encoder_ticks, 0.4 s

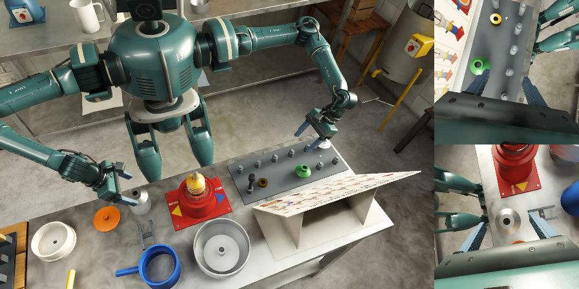R joints 109 73 -124 126 -73 51 -48, 347 -201 120, 1 50 -87, 100 0 0, 92. L joints 58 91 -74 94 -60 75 -94, 355 437 99, -1 -50 -87, -100 0 1, 70. Torso joints 414. Base. Camera 844 -93 926, -57 21 -80, 35 94 1
3286,2875,633,3484,1218,2631,1504,92,2713,3080,1207,3121,1365,2902,976,70,414,0,0,2048

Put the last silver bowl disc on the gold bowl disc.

3286,2875,633,3484,1218,2631,1505,92,2680,3056,1203,2882,1401,2983,769,70,414,0,0,2048
